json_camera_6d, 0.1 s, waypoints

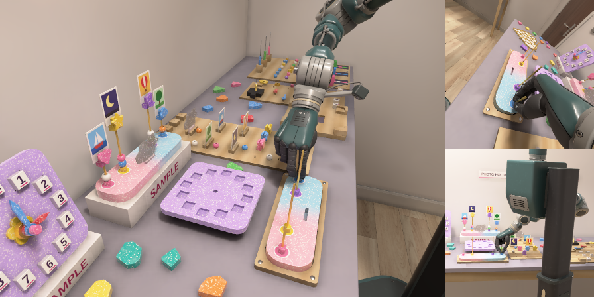R 171 52 669, 3 89 45, -50 41 -76, 0, tips 15 40 124, 23 52 124, 6 52 124, -9 41 58, -21 40 52. Base. Camera 1255, 1 -85 -52
{"arm": {"position": [0.171, 0.052, 0.669], "rotation": [0.864, 0.202, -0.461, -0.502, 0.407, -0.763], "gripper": 0.000, "thumb": [0.015, 0.040, 0.124], "index": [0.023, 0.052, 0.124], "middle": [0.006, 0.052, 0.124], "ring": [-0.009, 0.041, 0.058], "little": [-0.021, 0.040, 0.052]}, "base": [0.000, 0.000, 0.000]}

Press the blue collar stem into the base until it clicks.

{"arm": {"position": [0.172, 0.052, 0.667], "rotation": [0.863, 0.198, -0.464, -0.503, 0.411, -0.760], "gripper": 0.001, "thumb": [0.014, 0.037, 0.124], "index": [0.023, 0.055, 0.124], "middle": [0.006, 0.055, 0.124], "ring": [-0.009, 0.040, 0.059], "little": [-0.021, 0.039, 0.053]}, "base": [0.000, 0.000, 0.001]}
